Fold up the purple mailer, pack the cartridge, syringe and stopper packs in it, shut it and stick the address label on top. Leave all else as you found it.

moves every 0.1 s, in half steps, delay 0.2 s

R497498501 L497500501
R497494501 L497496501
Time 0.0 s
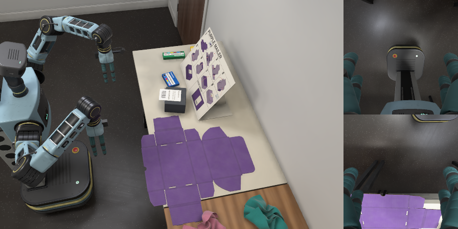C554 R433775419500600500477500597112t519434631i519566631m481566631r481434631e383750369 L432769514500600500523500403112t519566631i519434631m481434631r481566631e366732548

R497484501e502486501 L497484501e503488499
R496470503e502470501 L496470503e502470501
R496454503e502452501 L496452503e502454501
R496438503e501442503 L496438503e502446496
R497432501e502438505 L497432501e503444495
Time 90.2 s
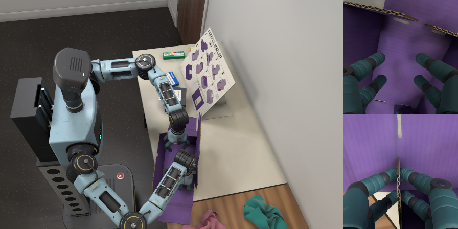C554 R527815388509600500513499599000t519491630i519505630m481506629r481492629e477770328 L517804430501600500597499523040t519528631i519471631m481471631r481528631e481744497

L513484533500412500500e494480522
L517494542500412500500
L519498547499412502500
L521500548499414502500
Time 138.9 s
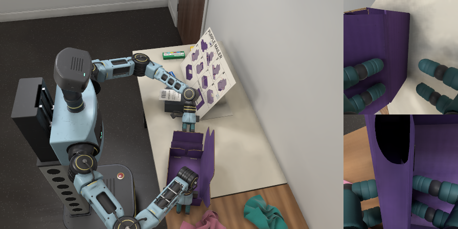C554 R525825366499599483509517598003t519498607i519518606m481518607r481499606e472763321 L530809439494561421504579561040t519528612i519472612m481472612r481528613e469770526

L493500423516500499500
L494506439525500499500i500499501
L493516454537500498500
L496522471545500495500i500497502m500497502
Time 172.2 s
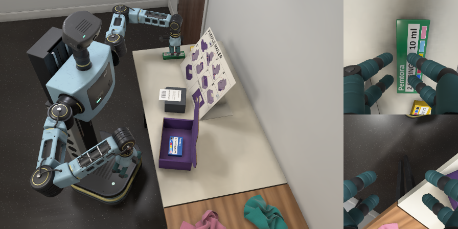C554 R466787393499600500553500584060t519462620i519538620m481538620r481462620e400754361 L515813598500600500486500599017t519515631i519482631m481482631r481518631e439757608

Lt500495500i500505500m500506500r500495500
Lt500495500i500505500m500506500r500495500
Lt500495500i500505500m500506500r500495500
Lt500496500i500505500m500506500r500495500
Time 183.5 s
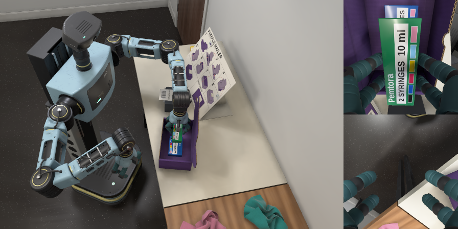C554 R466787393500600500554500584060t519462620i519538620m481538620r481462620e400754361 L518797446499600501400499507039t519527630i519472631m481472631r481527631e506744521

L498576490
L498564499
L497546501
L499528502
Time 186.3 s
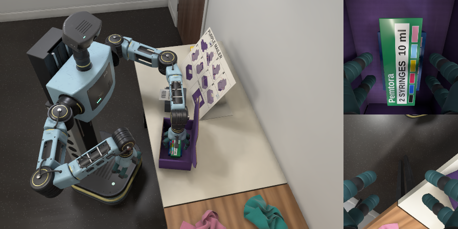C554 R466787393500600500553500584060t519462620i519538620m481538620r481462620e400754361 L517815439500600500400500507076t519546631i519454631m481454631r481546631e504754514

L500408531
L503412562
L505426594e521464586
L508450626e522474615
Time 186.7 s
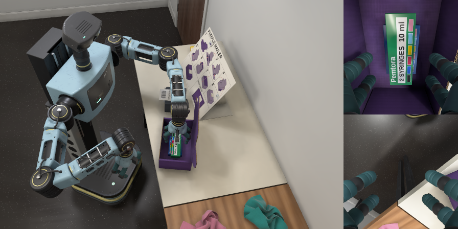C554 R466787393500600500553500584060t519462620i519538620m481538620r481462620e400754361 L517802442500600500400500507076t519546631i519454631m481454631r481546631e505749517

L509470647e516486637
L507484659e505498649
L507492664e493502648
L508496666
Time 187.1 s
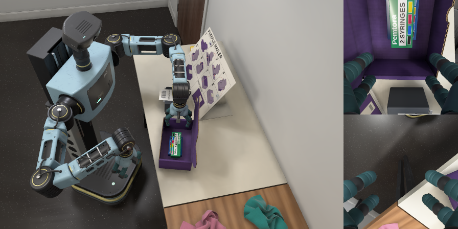C554 R466787393500600500553500584060t519462620i519538620m481538620r481462620e400754361 L519794461501600499400501507076t519546631i519454631m481454631r481546631e508744534

L508496666
L506498665504502502500
L504498665504506502500
L497500666504516502500
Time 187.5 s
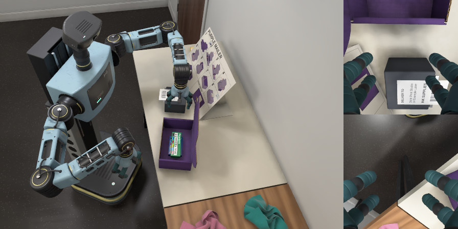C554 R466787393500600500553500584060t519462620i519538620m481538620r481462620e400754361 L520793488501600499400501507076t519546631i519454631m481454631r481546631e505745560

L493500666504528502500
L486502665504540502500
L482502665504548502500
L480502664502554501500
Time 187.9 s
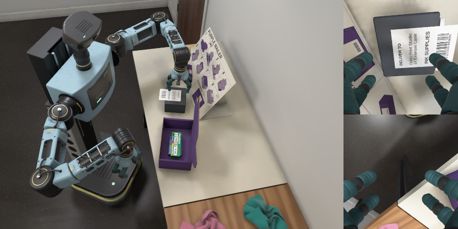C554 R466787393500600500553500584060t519462620i519538620m481538620r481462620e400754361 L520793518501600499402501520076t519546631i519454631m481454631r481546631e489749587

L478502663502554501500
L478504663502556501500
Re501500503 L478504663504554502500e374522552
L480504664504556502500e380522537
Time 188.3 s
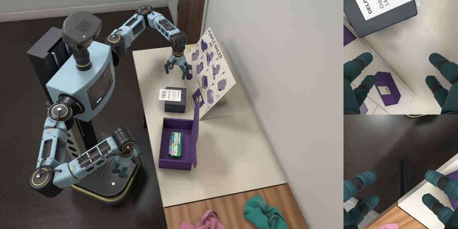C554 R466787393500600500553500584060t519462620i519538620m481538620r481462620e400754361 L517793541501600499411501545076t519546631i519454631m481454631r481546631e474751600

L480502664504554502500e392522525
L487502663502556501500e408520515
L497502661502554501500
L513502660502554501500
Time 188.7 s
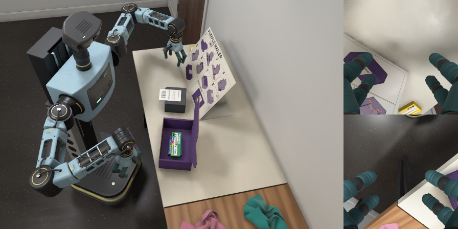C554 R466787393500600500553500584060t519462620i519538620m481538620r481462620e400753361 L515794567500600499429501570076t519546631i519454631m481454631r481546631e453754607

L528502658502554501500
L545502649504556500500
L562500637503556499500
L588500612504556497500
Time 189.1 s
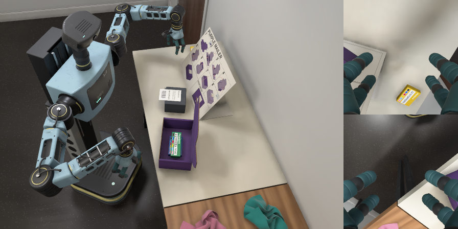C554 R466787393500600500553500584060t519462620i519538620m481538620r481462620e400753361 L517794593500600498454501589076t519546631i519454631m481454631r481546631e444756608

L612500586504554497500
L622512560505548498500
L619528543505542498500
L598554528504528497500
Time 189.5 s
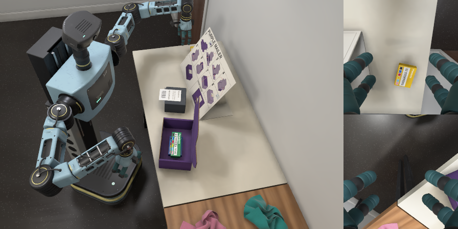C554 R466787393500600500553500584060t519462620i519538620m481538620r481462620e400753361 L532794611499600498483502599076t519546631i519454631m481454631r481546631e454753607

L573576520504516497500
L547588514
L529586510
L515568505
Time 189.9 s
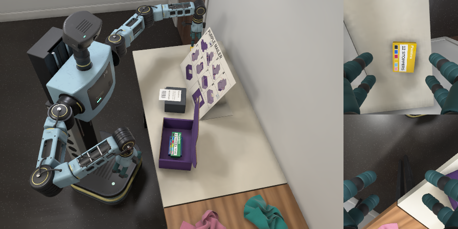C554 R466787393500600500553500584060t519462620i519538620m481538620r481462620e400753361 L548803616499600498499502600076t519546631i519454631m481454631r481546631e472752600

L507548504
L502526501
hold
hold
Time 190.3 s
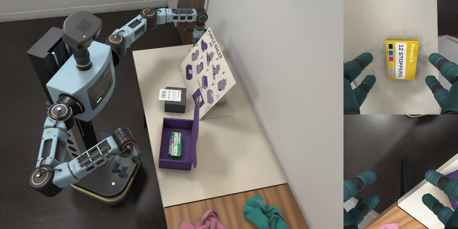C554 R466787393500600500553500584060t519462620i519538620m481538620r481462620e399753361 L551814617499600499499501600076t519546631i519454631m481454631r481546631e477754598

hold
L498506499t500496500i500504500m500504500r500496500
L498514499t500494500i500505500m500505500r500495500
L496520498501502498500i500505500m500505500r500495500
